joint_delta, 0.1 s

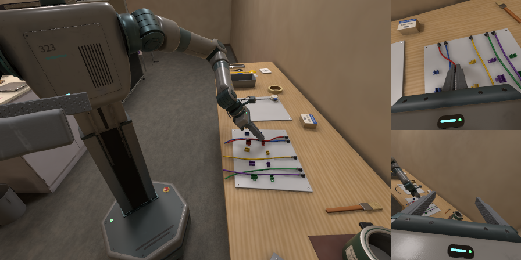R joints 47 26 -16 115 -82 66 -38, 580 -33 1333, 15 99 -7, 95 -12 28, 128. L joints -43 64 5 128 6 -70 -88, 364 591 852, 45 46 -77, 71 -70 0, 5. Torso joints 811. Camera 785 -9 1418, -70 41 -59, 55 83 -7

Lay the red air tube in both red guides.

L504497496498498499500495
